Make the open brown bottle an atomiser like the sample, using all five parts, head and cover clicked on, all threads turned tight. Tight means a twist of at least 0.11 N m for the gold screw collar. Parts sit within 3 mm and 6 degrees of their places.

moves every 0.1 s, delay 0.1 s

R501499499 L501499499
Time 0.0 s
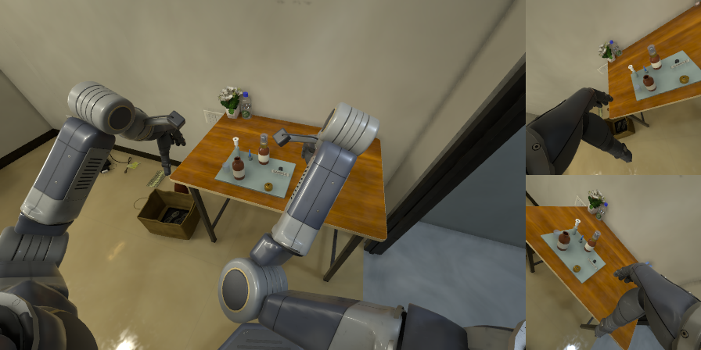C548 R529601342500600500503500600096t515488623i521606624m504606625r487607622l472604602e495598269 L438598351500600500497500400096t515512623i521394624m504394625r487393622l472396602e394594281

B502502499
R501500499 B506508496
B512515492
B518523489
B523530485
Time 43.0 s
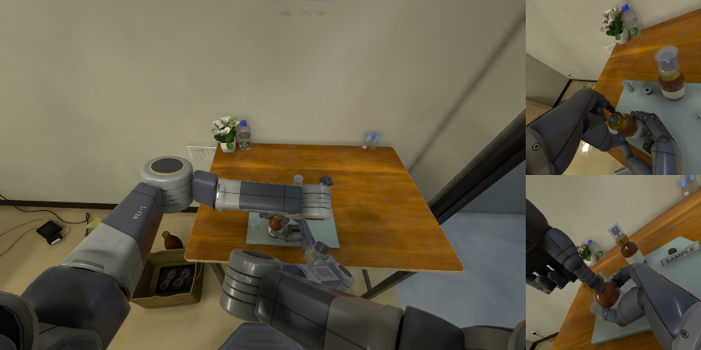C548 R511657331411526537539500592043t515517624i523575626m506575626r490543556l478542551e494596270 L509644331500600500577500436027t515482624i515425626m506457574r490460566l478461560e454580312

L501499498500475500500t500495500i500506500
L500499499500488500500t500501500i500506500
Li500506500
Lt500499500i500502500
L500500499500504500500t501491499i501508498m500500499r500500499l501500499
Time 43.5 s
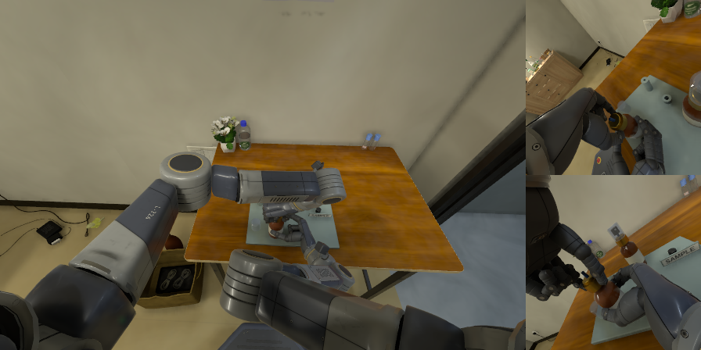C548 R511657331411526537539500592043t515517624i523575626m506575626r490543556l478542551e494596270 L509643331500600500596500471020t515480624i515432626m506457574r490460566l478461560e461578311

L500500499500513500500t501484497i502514496m500500497r500500497l501500497e495492503
L500499500501524500500t501482496i502518494
L500499500500536500500m500500497r500500497l501500497
L499500501500545500500t501481495i503518494m500500497r500500497e472484506
Rt501524495i499488498 L499500500500549500500m500500497l501500498
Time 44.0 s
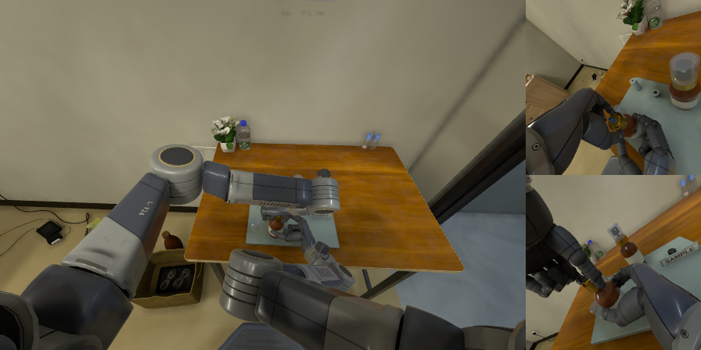C548 R511657331411526537539500592043t515517624i523575626m506575626r490543556l478542551e494596270 L509643331500600500579500439017t516477624i515434625m507456571r491460562l479461557e456575313

L500499500500549500500m500500497r499500497l500500498
L501499500500548500500
L501500500500549500500m500500497r500499497l500499498
L501500499500549500500e457481494
L501499499500549500500t501482496m500500497l500499498
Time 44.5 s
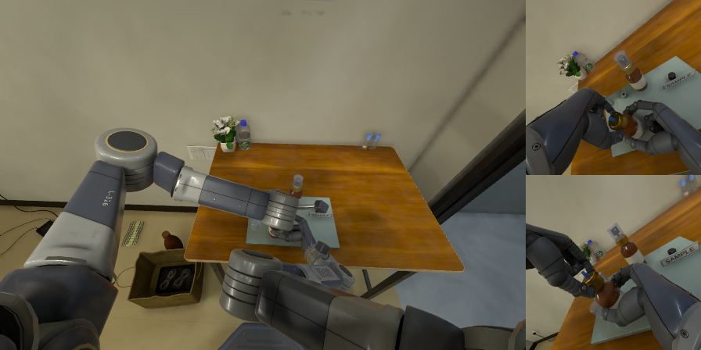C548 R511657331411526537539500592043t515517624i523575626m506575626r490543556l478542551e494596270 L509643332499600500497500400017t515477624i516434625m507456567r490460558l479461553e435566313

L502500498500549499500e469475491
L502500498499544499500m500499498r499499499l500499499
L501500499499531500500
L501500499500519499500
L501500499499514499500r500498499l500499500
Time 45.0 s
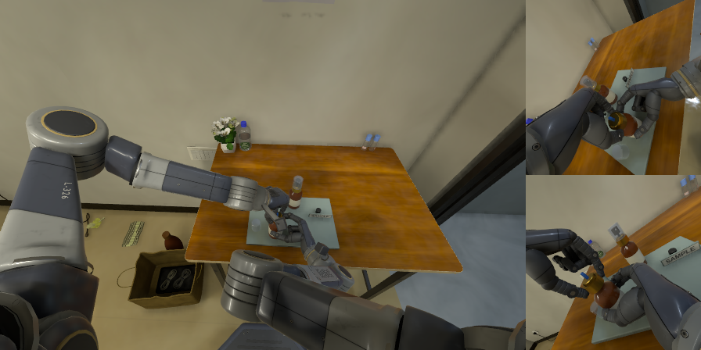C548 R511658331411526537539500592043t514517624i523575626m506575626r490543556l478542551e495596270 L510645332499600501424500434017t515476624i516433625m507455563r490459557l478459551e422553310

L501500498499513500500
L502500498499513500500
L502500499499513500500e513487500
L502500500500514501500
L501500499500516501500e475536499
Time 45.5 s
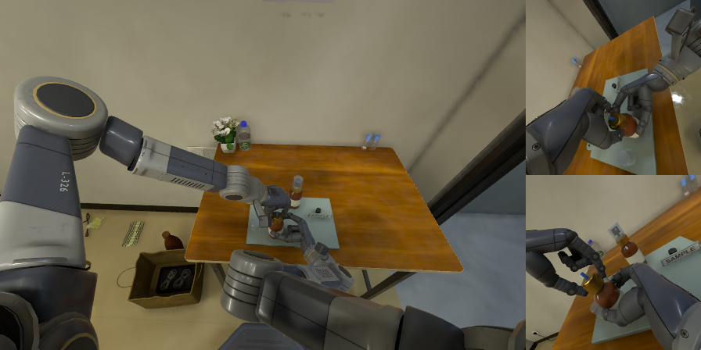C548 R511658331411526537539500592043t515517625i523575626m506575625r490543556l478542551e494596270 L510644332500600500410500457017t515476624i516433625m507455563r490457556l478458551e427543309

L501500498500519500500
Re501500502 L500499498500520500500e476553495
L501499498500520500500e485548494
L501500499500523500500e496546495
L501500499501533500500
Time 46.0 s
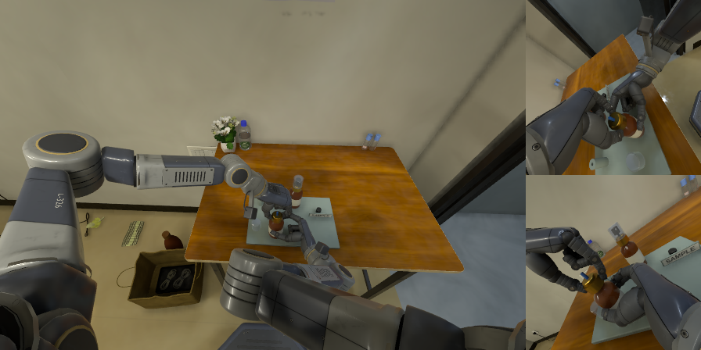C548 R511657331411526537539500592043t515517625i523574626m506575625r490543556l478542551e494596271 L510644332500600500400500490017t514476624i516433625m507455563r490457556l478458551e416566307

L501500499501542500500
L501500498500547501500
L501500498500549501500e544503512
L500500497500549501500
L500500497501549501500e555494510
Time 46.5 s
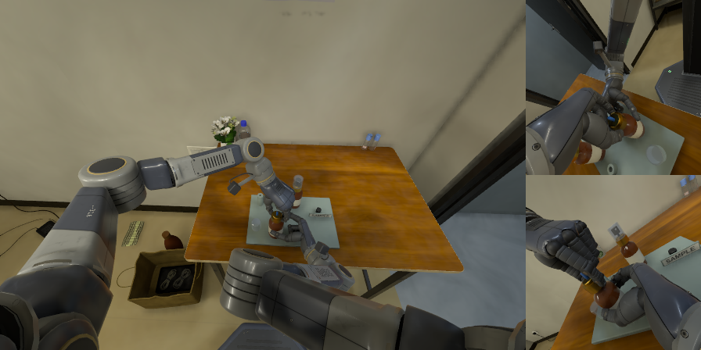C548 R511657331411526537539500592043t515517625i523575626m506575625r490543556l478542551e494596271 L511644331500600500429500570017t514476624i516433625m507455563r490457556l478458551e435579311

L499500498501550501500t503483495i502519494e557489506
L499500498500548501500t503487497i502515496
L499499498500538500500t501495499i501505499e543494499
L499499498500527500500t499500500i501499500
L498499499500515501500t499502500i500498500
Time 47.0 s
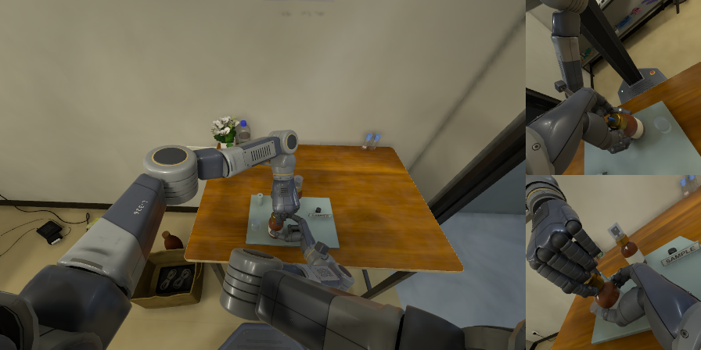C548 R511657331411526537539500592043t515517625i523575626m506575625r490543556l478542551e494596271 L510644331501600500499500600018t515477624i515433625m507455563r490457556l478458551e456575313

Lt499503500i500497500
L500500499t500503500i500496500
Lt500504500i500494500m500501505r500502504l501502502
Lt501502500i500496500m500502507r500501503l500501503
Lm500501507r500502506l500502506
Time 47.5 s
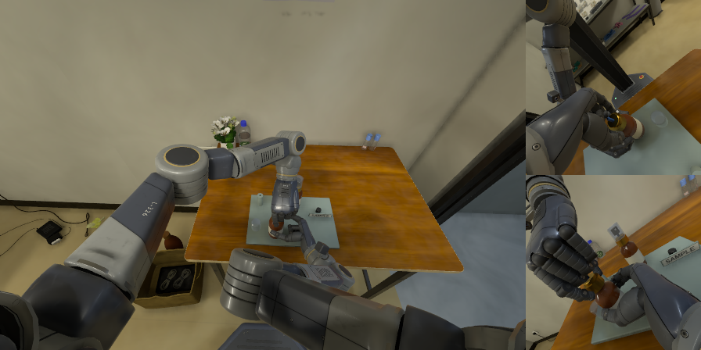C548 R511657331411526537539500592043t515517625i523575626m506575625r490543556l478542551e494596271 L510644331500600500512500599026t514482624i515426625m507456566r490458558l478459552e461575312

Lm500500506r500500504
L500499499500498500500r500500504l500500503
L500499499500490500500r500500502l501500502
L500500499500479499500r500500502e479501503
L500500500501466499500m500500501
